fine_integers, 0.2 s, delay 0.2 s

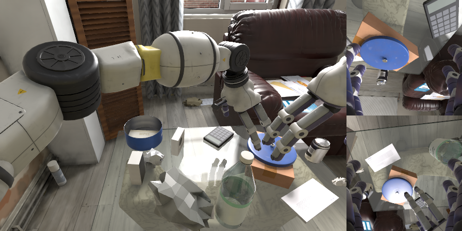R 630 -342 736, 0 0 -100, -8 100 0, 202, tips 29 -117 235, 29 116 235, -29 116 235, -29 -116 235. L 901 -246 602, 17 -37 -91, 92 38 2, 202, tips 29 117 234, 29 -117 234, -29 -117 234, -29 117 234. Camera 231 8 1083, 82 8 -56, 9 -100 0
63048,-34238,73627,1260,-31387,3,20170,2947,-11667,23462,2948,11646,23468,-2948,11647,23468,-2948,-11646,23468,90084,-24558,60228,15395,22966,-3071,20170,2943,11700,23430,2948,-11671,23428,-2948,-11710,23425,-2948,11690,23411

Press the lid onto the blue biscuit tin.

63057,-34228,73607,1260,-31388,-2,20170,2947,-11659,23465,2948,11634,23473,-2948,11634,23473,-2948,-11634,23473,88701,-33899,60138,13364,22026,-4136,20170,2943,11683,23447,2948,-11640,23427,-2948,-11691,23419,-2948,11684,23417
